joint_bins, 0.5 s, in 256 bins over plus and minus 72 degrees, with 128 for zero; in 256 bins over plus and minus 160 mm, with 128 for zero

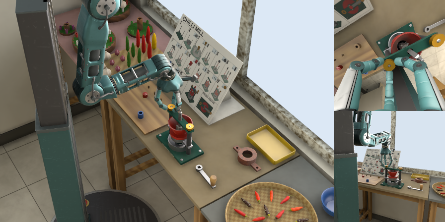R joints -15 -18 119 22 -70 136, 314 88 167, 4 -9 -100, -57 -82 5, 29, tips 0 -24 152, 20 11 152, -20 11 152. Torso joints 826. Base. Camera 38 -1448 1590, 12 72 -68, 99 -17 0

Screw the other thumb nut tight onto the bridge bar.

136 145 114 149 68 53 41 128 131 127 124 126 127 132 126 126 128 128 128 128
